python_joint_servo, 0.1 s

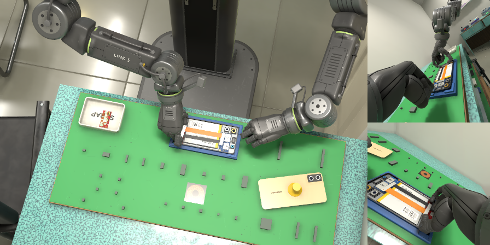R joints 39 19 -87 100 3 -70 94, 414 56 30, -1 25 -97, 100 1 -1, 20, tips 13 17 92, 13 63 93, 5 37 62, -8 34 56, -18 33 50. L joints -10 39 -6 96 107 -55 -80, 399 214 64, 16 -48 -86, -44 75 -50, 0, tips 17 -37 67, 14 -40 104, 5 -36 63, -8 -34 55, -19 -33 50. Torso joints 898. Base. Camera 871 203 1462, -32 -10 -94, -22 98 -3
right.servo_j([0.676, 0.335, -1.511, 1.751, 0.056, -1.214, 1.648])
right.gripper.move(0.020)
right.move_thumb(0.013, 0.017, 0.092)
right.move_index(0.013, 0.063, 0.093)
right.move_middle(0.005, 0.037, 0.062)
right.move_ring(-0.008, 0.034, 0.056)
right.move_little(-0.018, 0.033, 0.050)
left.servo_j([-0.180, 0.689, -0.111, 1.677, 1.859, -0.960, -1.402])
left.gripper.move(0.000)
left.move_thumb(0.017, -0.037, 0.067)
left.move_index(0.014, -0.040, 0.104)
left.move_middle(0.005, -0.036, 0.063)
left.move_ring(-0.008, -0.034, 0.055)
left.move_little(-0.019, -0.033, 0.050)
torso.move(0.898)
base.move(0.000, 0.000, 0.000)

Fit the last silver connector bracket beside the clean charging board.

right.servo_j([0.738, 0.311, -1.493, 1.739, 0.127, -1.239, 1.616])
right.gripper.move(0.044)
right.move_thumb(0.011, 0.001, 0.092)
right.move_index(0.011, 0.077, 0.093)
right.move_middle(0.005, 0.037, 0.063)
left.servo_j([-0.183, 0.690, -0.109, 1.681, 1.860, -0.959, -1.401])
left.move_thumb(0.018, -0.037, 0.067)
left.move_index(0.014, -0.040, 0.105)
left.move_little(-0.019, -0.032, 0.051)
